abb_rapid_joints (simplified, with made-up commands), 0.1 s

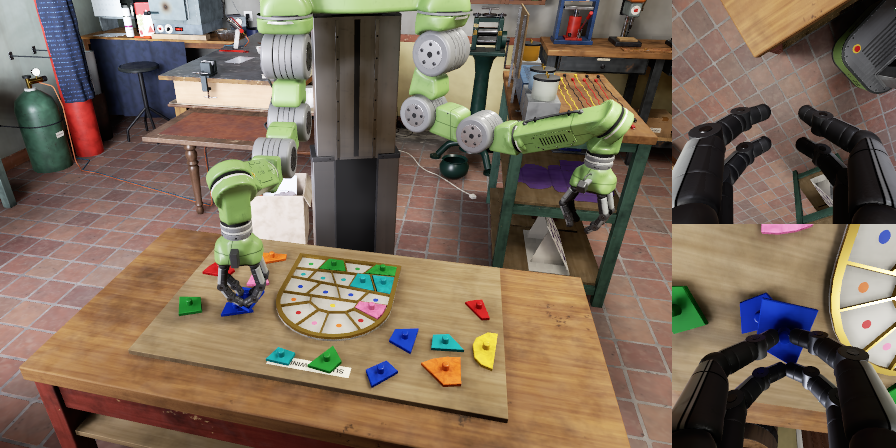R joints 14 3 63 43 126 140 28, 546 -315 72, 1 0 -100, 12 99 0, 7, tips 18 -11 146, 18 12 146, -18 7 144, -18 -4 144. L joints 43 -13 83 42 61 -149 58, 393 491 107, 0 -1 -100, -77 -64 0, 26, tips 18 21 147, 18 -21 147, -18 -21 147, -18 21 147. Torso joints 753. Base. Camera 1410 -205 716, -87 8 -49, 10 99 -1
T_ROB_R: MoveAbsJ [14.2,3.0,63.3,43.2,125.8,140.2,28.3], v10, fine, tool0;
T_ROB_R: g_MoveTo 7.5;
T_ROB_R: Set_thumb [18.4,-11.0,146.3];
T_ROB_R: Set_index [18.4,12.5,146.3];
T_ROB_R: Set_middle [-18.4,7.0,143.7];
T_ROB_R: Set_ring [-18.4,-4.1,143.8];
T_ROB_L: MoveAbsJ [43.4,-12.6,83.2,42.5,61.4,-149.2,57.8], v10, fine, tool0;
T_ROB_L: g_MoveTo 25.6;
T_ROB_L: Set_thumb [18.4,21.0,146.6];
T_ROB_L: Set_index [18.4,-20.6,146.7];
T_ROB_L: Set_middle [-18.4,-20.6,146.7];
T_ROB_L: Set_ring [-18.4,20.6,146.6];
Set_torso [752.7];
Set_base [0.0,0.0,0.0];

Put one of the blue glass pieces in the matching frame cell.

T_ROB_R: MoveAbsJ [11.2,-3.9,70.1,43.2,125.6,140.5,12.1], v300, fine, tool0;
T_ROB_R: g_MoveTo 0.0;
T_ROB_R: Set_thumb [18.4,2.4,139.9];
T_ROB_R: Set_index [18.4,-7.6,136.8];
T_ROB_R: Set_middle [-18.4,-5.6,138.0];
T_ROB_R: Set_ring [-18.4,9.0,137.3];
T_ROB_L: g_MoveTo 25.9;
T_ROB_L: Set_thumb [18.4,20.8,147.1];
T_ROB_L: Set_index [18.4,-21.0,146.8];
T_ROB_L: Set_middle [-18.4,-21.0,146.8];
T_ROB_L: Set_ring [-18.4,21.3,146.7];
Set_base [0.2,-0.1,0.0];
